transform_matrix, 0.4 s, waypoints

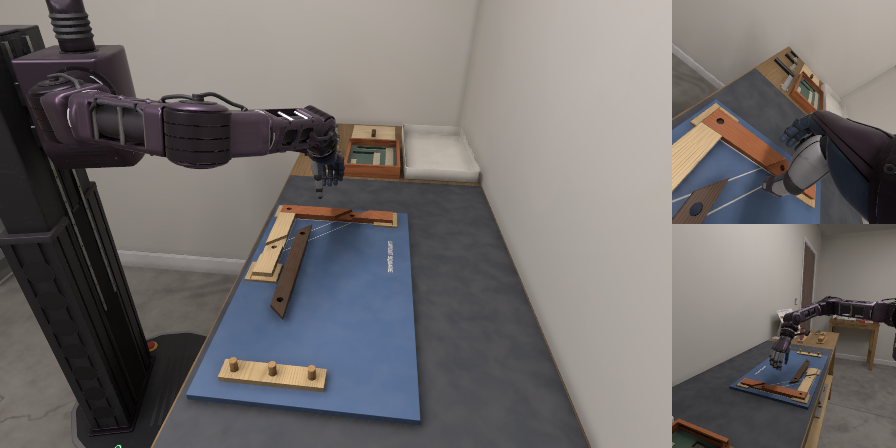R 524 -70 977, 3 -1 -100, 32 95 0, 50, tips 12 8 104, 17 70 105, 4 71 105, -11 70 102, -23 72 92. Base. Camera 437 -930 1406, 12 85 -52, 99 -13 1
matrix: -0.948 0.318 0.028 0.524 0.318 0.948 -0.011 -0.070 -0.030 -0.001 -1.000 0.977; gripper: 0.050; thumb: 0.012 0.008 0.104; index: 0.017 0.070 0.105; middle: 0.004 0.071 0.105; ring: -0.011 0.070 0.102; little: -0.023 0.072 0.092
base: 0.000 0.000 0.000

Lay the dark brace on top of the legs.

matrix: -0.947 0.319 0.027 0.523 0.318 0.948 -0.011 -0.070 -0.029 -0.001 -1.000 0.977; thumb: 0.012 0.008 0.105; index: 0.018 0.071 0.105; ring: -0.011 0.071 0.102
base: -0.041 0.044 -0.192
